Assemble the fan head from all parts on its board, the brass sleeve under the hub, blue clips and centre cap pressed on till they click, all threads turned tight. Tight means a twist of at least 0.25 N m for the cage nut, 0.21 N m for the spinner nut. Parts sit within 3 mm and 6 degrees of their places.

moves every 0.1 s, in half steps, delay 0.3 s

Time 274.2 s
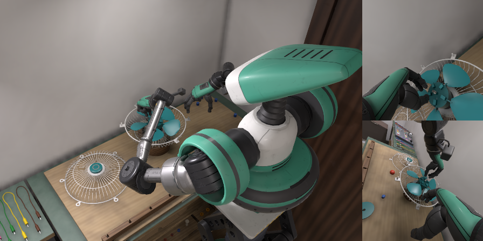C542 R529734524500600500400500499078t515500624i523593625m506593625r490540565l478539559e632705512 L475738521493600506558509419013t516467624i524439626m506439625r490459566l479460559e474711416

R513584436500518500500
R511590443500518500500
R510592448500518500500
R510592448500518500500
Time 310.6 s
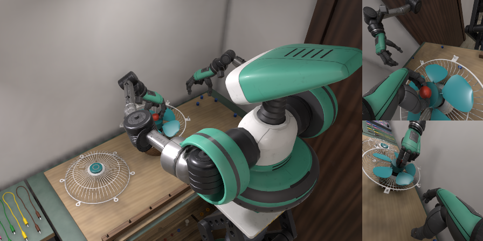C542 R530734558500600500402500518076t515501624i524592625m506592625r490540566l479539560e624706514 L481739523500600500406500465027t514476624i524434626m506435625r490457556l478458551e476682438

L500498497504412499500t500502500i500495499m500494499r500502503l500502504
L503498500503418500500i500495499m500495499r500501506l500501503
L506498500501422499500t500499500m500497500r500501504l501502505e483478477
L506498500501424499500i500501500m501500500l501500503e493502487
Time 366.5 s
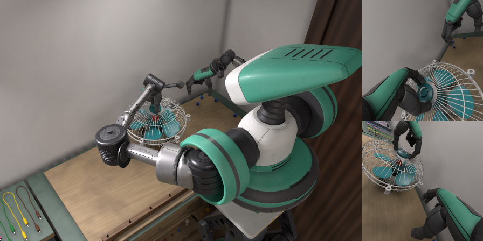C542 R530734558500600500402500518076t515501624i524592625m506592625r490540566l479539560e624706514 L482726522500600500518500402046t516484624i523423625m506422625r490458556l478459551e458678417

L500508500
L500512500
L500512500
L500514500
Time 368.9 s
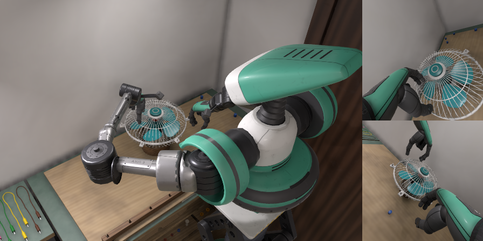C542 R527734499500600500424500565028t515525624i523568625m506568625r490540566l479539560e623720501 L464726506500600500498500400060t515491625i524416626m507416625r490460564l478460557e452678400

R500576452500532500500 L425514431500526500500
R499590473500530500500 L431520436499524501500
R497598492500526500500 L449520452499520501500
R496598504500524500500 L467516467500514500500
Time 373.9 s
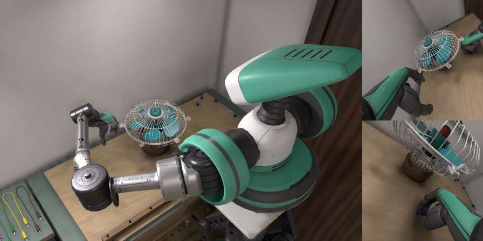C542 R515784491500600500467500594008t515534624i524558625m506557625r490540564l479539558e608734482 L438731482500600501466501406060t515491625i524416626m507416625r490460566l479460559e451679379

R523466480500498500500r500500497
R530444473500488500500r500500497l500500498
R530422473500480500500t501510497i499494498l500500498
R520406483500474500500t502512496i499493498m499495498r500501497e518486530
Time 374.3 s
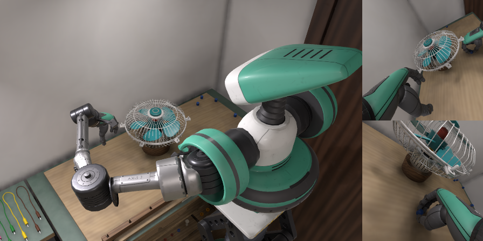C542 R517781490500600500467500594008t515534624i524558625m507557625r491540561l480539555e609734481 L438732482500600500466501406060t515491625i524416626m507416625r490460566l479460559e451679379

R508396494500470500500t502514496i498492498l500501498e504482538
R501392499499468499500r499501498e494482540
R497392500499466499500t502513496i498491497m500495498r499501499e484482538
R493396501500466500500i498490496l500501499e475482537
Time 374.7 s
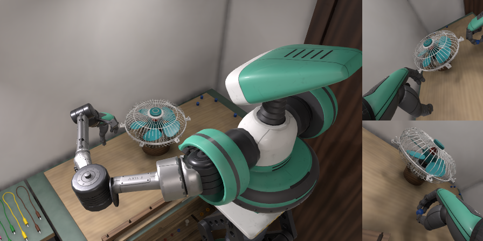C542 R522764485499600500452499588007t515535624i524558625m506556624r491541558l479539553e615732485 L438731482500600501466501406060t515491625i524416626m507416625r490460566l479460559e451679379

R483404500500464500500t502512496r500502499e463482534
R465418501500464500500t502510497i498492497m500496499
R442436504500464500500t502509497m500497499l500501500
R419460507500464500500
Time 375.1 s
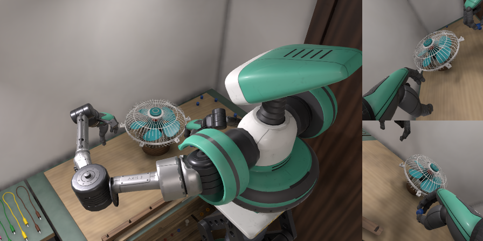C542 R520741485500600500432500574006t515535624i524558626m506556625r490541556l479541551e612728493 L438732482500600500466501406060t515491625i524416626m507416625r490460566l479460559e451679379

R404478508500466500500t502510497
R397490507500466500500t502512496
R394498507501468501500t502514495i498491497m500496498
R394506507500468503500
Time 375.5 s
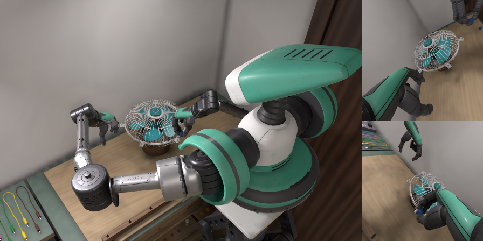C542 R507730486500600500415500553007t515535624i524558626m506556625r490543556l478542551e599724498 L438731482500600500466500406060t515491625i524416626m507416625r490460566l479460559e451679379

R397516504500468503500t502513496
R404532503500468503500
R419544501500472503500
R448546499500480503500
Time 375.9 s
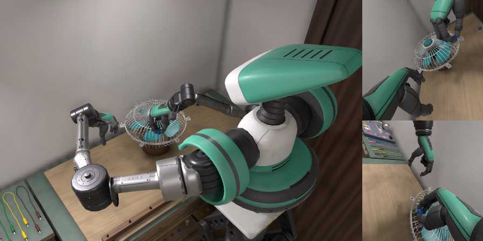C542 R484730488501600500405501530006t515535624i524558626m506556625r490543556l478542551e583719499 L438731482500600500466500406060t515491625i524416626m507416625r490460566l479460559e451679379

R473538499500490503500
R492522500
Rt502510497i498492497m500497499
Rt502509497m500498499
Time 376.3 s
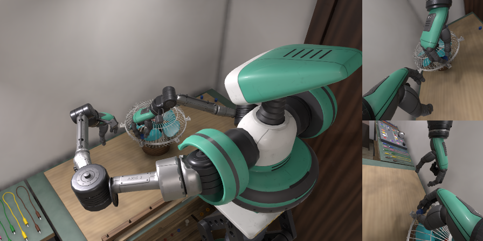C542 R470738488501600500401501512007t515535624i524558626m506556625r490543556l478542551e573715497 L438732482500600500466500406060t515491625i524416626m507416625r490460566l479460559e451679379

R500502500500500500500
hold
R500500500
hold
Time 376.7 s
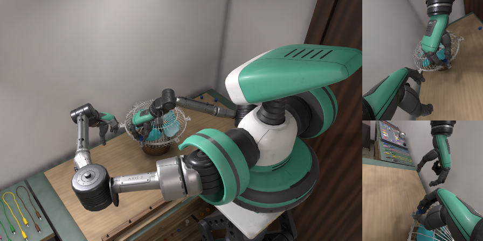C542 R469740488500600500401500512007t515535624i524558626m506556625r490543556l478542551e573715497 L438731482500600501466501406060t515491625i524416626m507416625r490460566l479460559e451679379

R501504499
R501508499
R501510499
R500510497
R500512497
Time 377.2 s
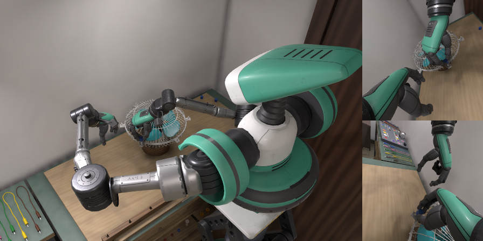C542 R469740488500600500401500512007t515535624i523558626m506556625r490543556l478542551e574716496 L438731482500600501466501406060t515491625i524416626m507416625r490460566l479460559e451679379

R501512499
R500510500
R500510500
R499510499
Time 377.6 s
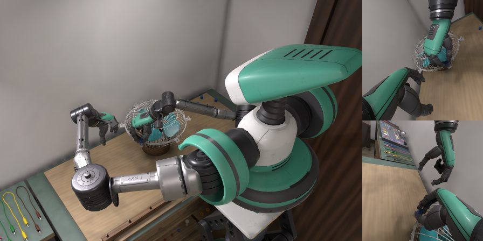C542 R469743487500600500401500512007t515535624i523558626m506556625r490543556l478542551e574716496 L438732482500600501466501406060t515491625i524416626m507416625r490460566l479460559e451679379

R501512499
R501510499
R499496499
hold
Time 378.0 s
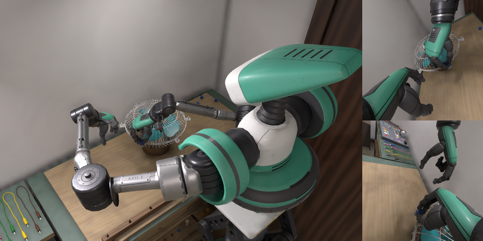C542 R469745488500600500401500512007t515534624i523558625m506556625r490543556l478542551e575717496 L438731482500600500466500406060t515491625i524416626m507416625r490460566l479460559e451679379

hold
hold
hold
hold
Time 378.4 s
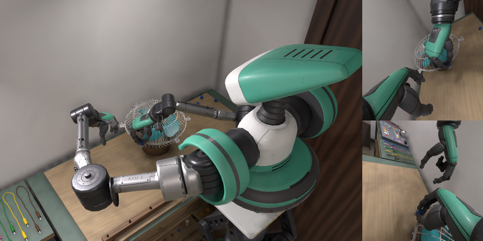C542 R469745488500600500401500512007t515534624i523558625m506556625r490543556l478542551e575717495 L438732482500600500466500406060t515491625i524416626m507416625r490460566l479460559e451679379

Rt501506499i500496499m500499500
Rt500501500i500499500m500499500
R501498499t500499500i500501500m500501500
Rt500499500i499502500m500502500
Rt501498500i499503500m500503500
Rt501498500i500503500m500503500
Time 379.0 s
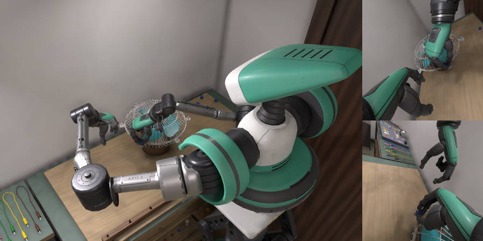C542 R469745488500600500401500512009t514533624i524558626m506556625r490543556l478542551e575717495 L438731482500600500466500406060t515491625i524416626m507416625r490460566l479460559e451679379

Rt501493500i500508500m500510500r500499502l500499502
R500498500t500494500r500499504l500499503
Rr500497505l501498506
Rm500503500r500498506l500499504
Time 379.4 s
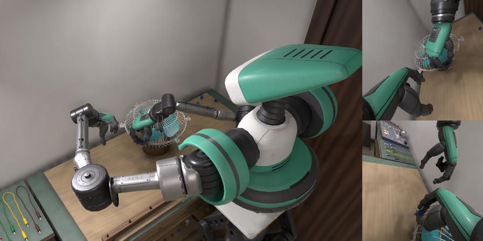C542 R469745487500600500401500512014t515531624i523561626m506559625r490543556l478542551e575717495 L438731482500600501466501406060t515491625i524416626m507416625r490460566l479460559e451679379

Rr500500504l500500503
R500500500r500501504l500500502
Rr500500502
Rr500500502
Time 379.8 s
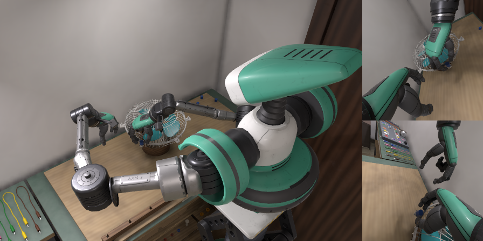C542 R469745487500600500401500512027t515526624i523568626m506568625r490540562l478540556e575717495 L438732482500600501466501406060t515491625i524416626m507416625r490460566l479460559e451679379

R500498500r500499501l500500501
hold
R503492500
R506476500l501499501
R517458503500498500500
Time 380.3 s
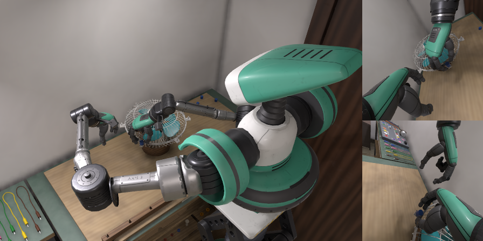C542 R469745487500600500401500512028t515525624i523568626m506568625r490540566l478540558e574717495 L438731482500600501466501406060t515491625i524416626m507416625r490460566l479460559e451679379

R541442507500496500500
R564438510500494500500e540490540
R579442511500492500500e551490542
R588452511499492499500
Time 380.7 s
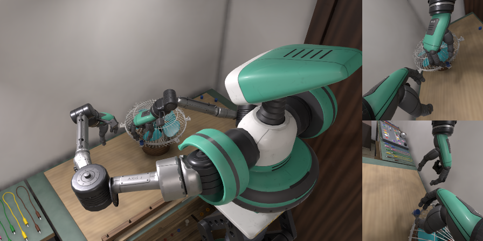C542 R472738488500600500401500511028t515525624i523568626m506568625r490540566l479539559e575716497 L438732482500600501466501406060t515491625i524416626m507416625r490460566l479460559e451679379

R595470513499492499500
R598492513500494497500
R596514514500494497500
R593532514499492499500
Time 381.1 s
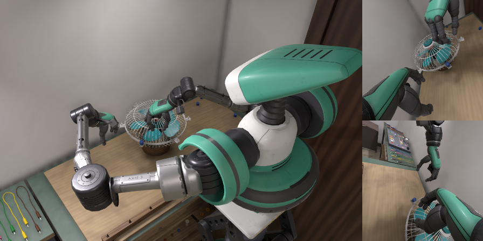C542 R488727490499600500400499506028t515525624i523568626m506568625r490540566l479539559e585715504 L438731482500600501466501406060t515491625i524416626m507416625r490460566l479460559e451679379

R591546514499492499500
R586556513500492500500
R582560511500492500500
R578562510499494499500
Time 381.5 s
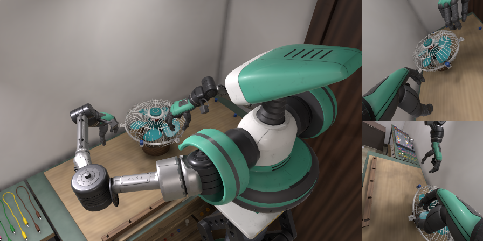C542 R508731493499600500400499501028t515525624i523568626m506568625r490540566l479539559e605717507 L438732482500600501466501406060t515491625i524416626m507416625r490460566l479460559e451679379

R576562511500494497500
R578564513501494499500
R578564513500494500500
R578562510500494500500
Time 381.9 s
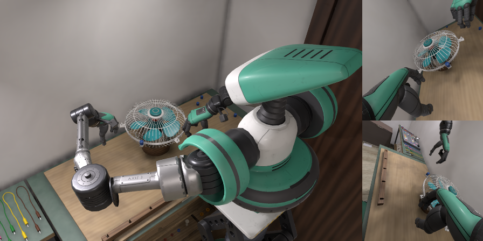C542 R526744496499600500400499496028t515525624i523568626m506568625r490540566l479539559e629715505 L438731482500600501466501406060t515491625i524416626m507416625r490460566l479460559e451679379

R576562511500492500500
R576562511500492500500
R578564513499494499500
R576562511499494499500
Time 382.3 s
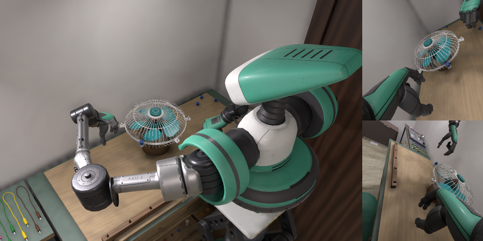C542 R543757498499600500400500491028t515525624i523568626m506568625r490540566l479539559e649705502 L438731482500600501466501406060t515491625i524416626m507416625r490460566l479460559e451679379

R574560511500494500500
R565552511
R548540508500496500500
R531524506
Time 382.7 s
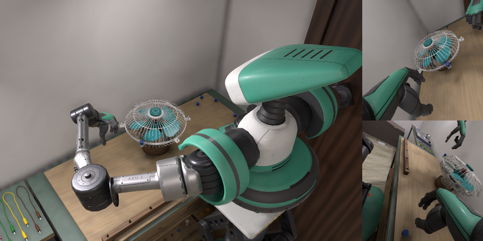C542 R559770500500600500401500486028t515525624i523568626m506568625r490540566l479539559e659690502 L438731482500600501466501406060t515491625i524416626m507416625r490460566l479460559e451679379

R516512501
hold
hold
hold
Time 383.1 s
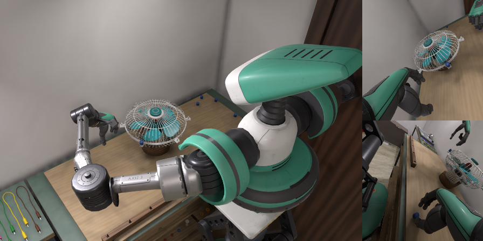C542 R569778502499600500401499483028t515525624i523568626m506568625r490540566l479539559e661682503 L438731482500600501466501406060t515491625i524416626m507416625r490460566l479460559e451679379

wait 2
R499502501
R499506501
R500510500
R501510501
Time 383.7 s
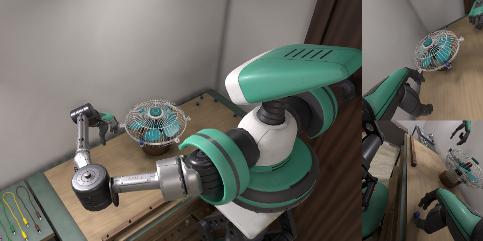C542 R569778502500600500401500483028t515525624i523568626m506568625r490540566l479539559e661682503 L438731482500600501466501406060t515491625i524416626m507416625r490460566l479460559e451679379

R500510503
R499510501
R500510500
R500508500
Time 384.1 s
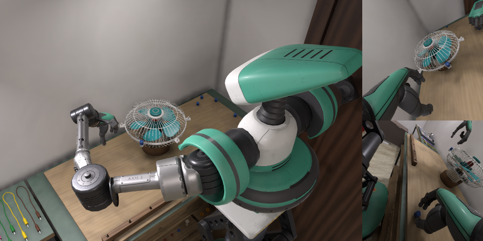C542 R569780502500600500401500483028t515525624i523568626m506568625r490540566l479539559e661684502 L438731482500600501466501406060t515491625i524416626m507416625r490460566l479460559e451679379

R500508500
R500510500
R500510500
R500510500
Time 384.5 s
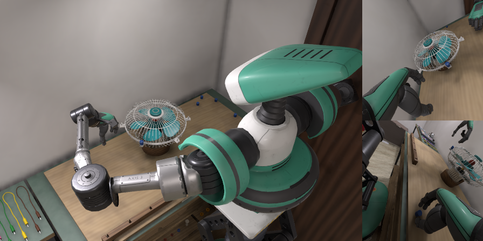C542 R569782502500600500401500483028t515525624i523568626m506568625r490540566l479539559e661686502 L438731482500600501466501406060t515491625i524416626m507416625r490460566l479460559e451679379

R500508500
R500500500
hold
hold
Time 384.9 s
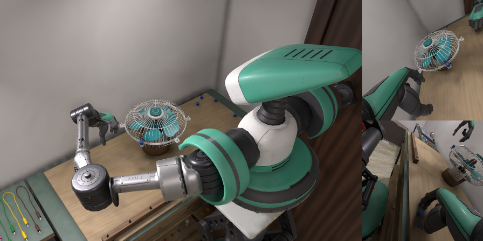C542 R569784502500600500401500483028t515525624i523568626m506568625r490540566l479539559e660688501 L438731482500600501466501406060t515491625i524416626m507416625r490460566l479460559e451679379

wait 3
R503496500t500502500i500498500
R506492500t500505500i500494500m500496501
R504494499t500505500
Rt500505500i500494500m500495500
Rt500504500i500494500m500494500
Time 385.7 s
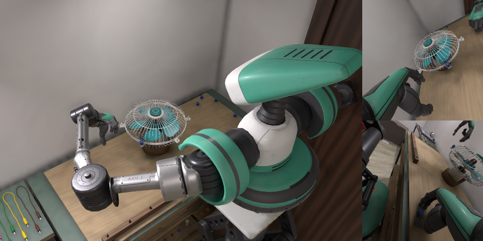C542 R569784502500600500401500483027t515525624i523568626m506568625r490540566l479539559e661688501 L438731482500600501466501406060t515491625i524416626m507416625r490460566l479460559e451679379

Rt500504500i500494500m500494500
Rt500504500i500493500m500494500
Rt500505500i500493500m500494500
Rt500500499i500499499m500496499
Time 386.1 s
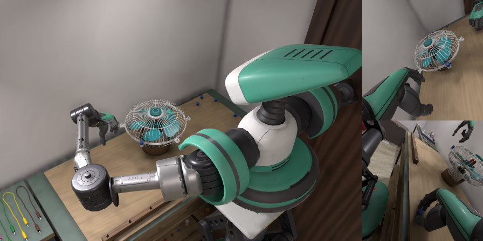C542 R569783502500600500401500483015t515531624i523560626m506563626r490540566l479539559e661687501 L438731482500600501466501406060t515491625i524416626m507416625r490460566l479460559e451679379

Rt501506498i499496498m500497498
Rt501513496i499494497m500496497r500500498l500500498
Rt502515496m500496498r500500497
R500496500t501511497l501500497
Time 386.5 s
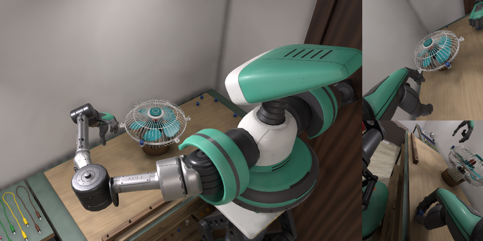C542 R569783502500600500401500483009t515532625i524555627m506557626r490540566l479539559e661687501 L438731482500600501466501406060t515491625i524416626m507416625r490460566l479460559e451679379

R493482499500496500500r500500497
R483464497500492500500r500500497l501501497
R460446494500486500500t501510497
R442434493500478500500r500500497l500500498
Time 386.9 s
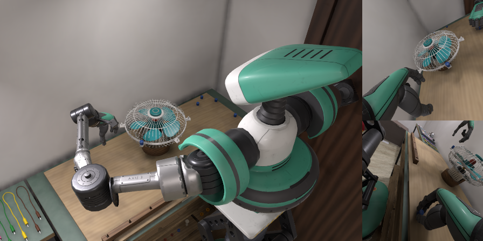C542 R569783502500600500401500483007t515535624i524555626m507558626r490540563l479539557e661686501 L438731482500600501466500406060t515491625i524416626m507416625r490460566l479460559e451679379

R432426492500474500500m499494497r500500497l500500498
R431424490500472500500t501511496i498493497l500500498
R429426489500472500500r500501498l500501498
R431426490500472500500t502512496
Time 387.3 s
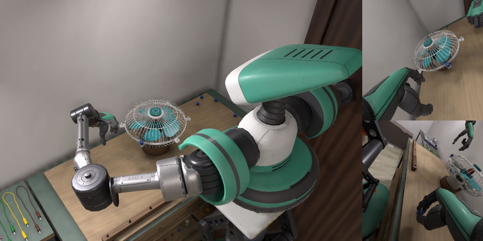C542 R562773501500600500404500473007t515534624i524555626m507558626r491540560l479540554e659688503 L438731482500600501466500406060t515491625i524416626m507416625r490460566l479460559e451679379

R431426490500472500500l500501499
R429426492500472500500r499501499l500501499
R426430489500472500500
R424434489500472500500
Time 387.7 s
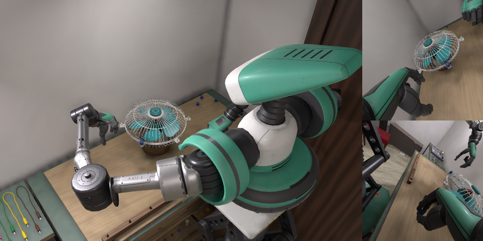C542 R546757499500600500411500454006t515534624i524555625m506557625r491540558l479540552e649699505 L438731482500600500466500406060t515491625i524416626m507416625r490460566l479460559e451679379

R417450487500472500500t502514496i498493498r500502499
R409468489500474500500m500494497
R407484489500474500500i498492497
R411496487500476500500
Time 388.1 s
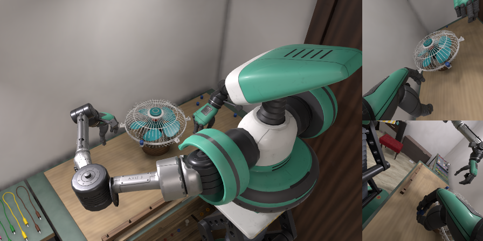C542 R531742497500600500423500437006t515534624i524555625m506557625r490541557l478541551e629708511 L438731482500600500466500406060t515491625i524416626m507416625r490460566l479460559e451679379

R434506490500482500500
R460512494501490501500
R484510499501496501500
R497504500
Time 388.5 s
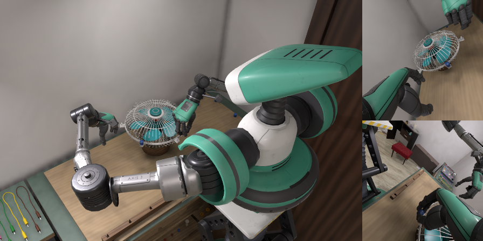C542 R511738495501600500436500423006t515535624i524555626m506557625r490543556l478541551e604710513 L438732482500600500466500406060t515491625i524416626m507416625r490460566l479460559e451679379

hold
hold
R500500500
R500504500
